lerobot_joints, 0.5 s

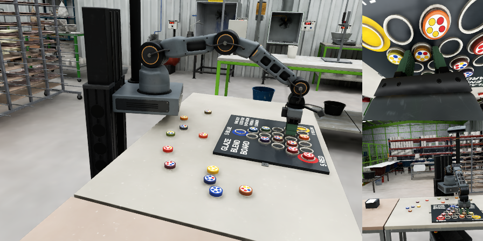R joints 11 71 52 0 57 3, 658 -114 34, 0 0 -100, -25 -97 0, 43. Torso joints 544. Base. Camera 253 -1229 464, -5 94 -35, 100 7 4
{"j1.pos": 10.9, "j2.pos": 71.1, "j3.pos": 52.0, "j4.pos": 0.2, "j5.pos": 57.0, "j6.pos": 3.3, "grip.pos": 46, "t1.pos": 543.8, "forward.pos": 0.0, "left.pos": 0.0, "turn_left.pos": 0.0}

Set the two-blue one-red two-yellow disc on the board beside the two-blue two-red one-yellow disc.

{"j1.pos": 7.6, "j2.pos": 55.5, "j3.pos": 78.5, "j4.pos": 0.2, "j5.pos": 46.0, "j6.pos": 6.5, "grip.pos": 56, "t1.pos": 543.9, "forward.pos": 0.2, "left.pos": 0.0, "turn_left.pos": 0.0}
